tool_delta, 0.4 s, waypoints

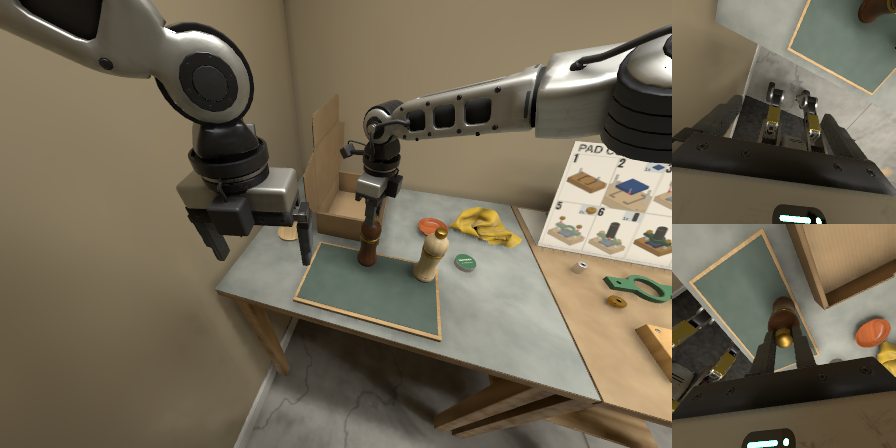R 85 337 394, 0 100 0, 50 0 86, 24. L -101 240 204, 0 100 0, 100 0 -7, 110. Base. Camera 508, 0 67 74, 100 0 0

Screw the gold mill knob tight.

R500500503500500500520 L501500500 B500500500
